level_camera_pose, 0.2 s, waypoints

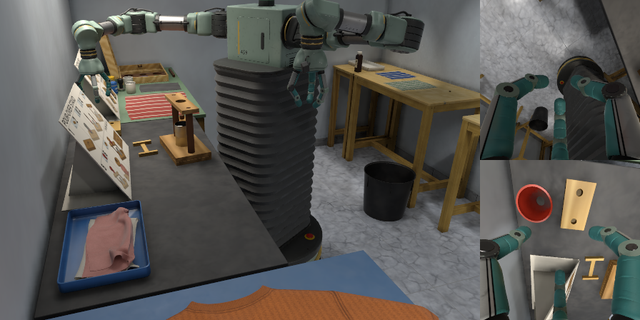R -572 436 1551, 1 100 0, 99 -1 -12, 90, tips 0 -53 147, 46 26 147, -46 26 147. L 192 337 1126, 0 100 0, -98 0 -21, 36, tips 0 26 147, 23 -14 147, -22 -13 147. Base. Camera 607, 0 42 91, 100 1 0
R357609638501600500599499488090t500500500i500500500m500500500 L548584531500600500402500479036t500500500i500500500m500500500 B500500500

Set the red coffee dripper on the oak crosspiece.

R343617644500600500598500479090m499500500
